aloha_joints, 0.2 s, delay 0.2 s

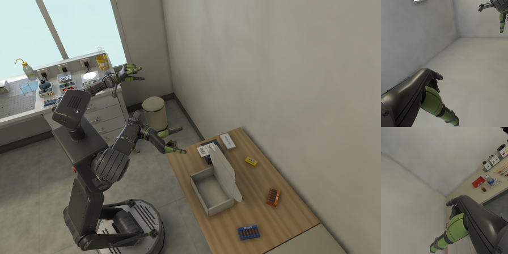R joints 5 141 27 143 -103 113 33, 325 -394 1354, 85 -52 -9, -53 -84 -13, 72, tips 15 -12 123, 15 105 124, 6 44 75, -10 40 66, -21 39 60. L joints 55 64 -34 123 24 3 35, 473 144 1358, 81 -59 -6, 23 41 -88, 71, tips 15 12 123, 15 -104 124, 6 -44 74, -10 -40 66, -22 -39 59. Torso joints 462. Base. Camera -52 -949 2106, 43 56 -71, 76 -65 -5
[0.956, 1.126, -0.585, 2.147, 0.423, 0.058, 0.619, 0.74, 0.015, 0.012, 0.123, 0.015, -0.104, 0.124, 0.006, -0.044, 0.074, -0.010, -0.040, 0.066, -0.022, -0.039, 0.059, 0.094, 2.465, 0.474, 2.502, -1.792, 1.978, 0.581, 0.75, 0.015, -0.012, 0.123, 0.015, 0.105, 0.124, 0.006, 0.044, 0.075, -0.010, 0.040, 0.066, -0.021, 0.039, 0.060, 0.462, 0.000, 0.000, 0.000]

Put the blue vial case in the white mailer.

[0.774, 1.250, -0.453, 2.131, 0.958, -0.149, 0.648, 0.74, 0.015, 0.012, 0.123, 0.015, -0.106, 0.124, 0.006, -0.044, 0.074, -0.010, -0.040, 0.066, -0.021, -0.039, 0.059, 0.096, 2.466, 0.474, 2.499, -1.791, 1.978, 0.577, 0.75, 0.015, -0.012, 0.123, 0.015, 0.106, 0.124, 0.006, 0.044, 0.074, -0.010, 0.040, 0.067, -0.021, 0.038, 0.059, 0.461, 0.000, 0.000, 0.000]
